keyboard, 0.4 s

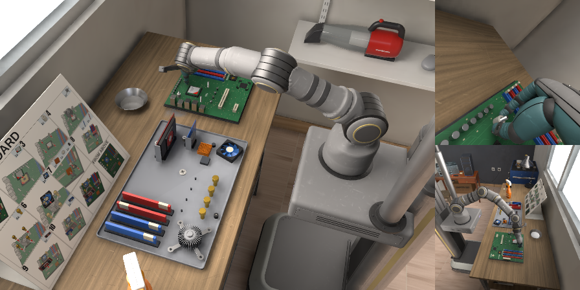R -72 897 1062, -2 100 6, 4 -6 100, 3, tips 13 27 105, 13 50 106, 6 37 56. Base. Camera 926, 2 76 65, 100 -3 0

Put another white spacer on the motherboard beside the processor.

> z8 thumb 1 -5 0 index -1 4 0
